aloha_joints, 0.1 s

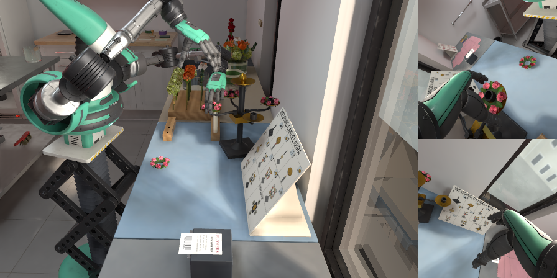R joints 126 28 -76 94 -93 103 -115, 452 -40 469, -1 0 -100, 100 0 -1, 96, tips 15 -12 123, 21 106 124, 4 106 125, -13 107 122, -28 104 102. L joints 87 69 -71 102 121 -81 -60, 437 228 228, 3 -2 -100, 5 100 -1, 96, tips 15 10 124, 24 -103 125, 6 -104 125, -10 -40 66, -22 -39 59. Torso joints 292. Base. Camera 718 -1024 743, -20 86 -46, 97 23 1
[1.517, 1.198, -1.247, 1.774, 2.119, -1.414, -1.042, 1.00, 0.015, 0.010, 0.124, 0.024, -0.103, 0.125, 0.006, -0.104, 0.125, -0.010, -0.040, 0.066, -0.022, -0.039, 0.059, 2.206, 0.488, -1.319, 1.635, -1.630, 1.789, -2.011, 1.00, 0.015, -0.012, 0.123, 0.021, 0.106, 0.124, 0.004, 0.106, 0.125, -0.013, 0.107, 0.122, -0.028, 0.104, 0.102, 0.292, 0.000, 0.000, 0.000]

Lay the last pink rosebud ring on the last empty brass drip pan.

[1.543, 1.206, -1.218, 1.772, 2.152, -1.470, -1.033, 1.00, 0.015, 0.010, 0.124, 0.024, -0.104, 0.125, 0.006, -0.104, 0.125, -0.010, -0.040, 0.066, -0.021, -0.039, 0.059, 2.207, 0.488, -1.319, 1.636, -1.630, 1.789, -2.010, 1.00, 0.015, -0.012, 0.123, 0.021, 0.106, 0.124, 0.004, 0.106, 0.125, -0.013, 0.107, 0.122, -0.028, 0.104, 0.102, 0.292, 0.000, 0.000, 0.000]
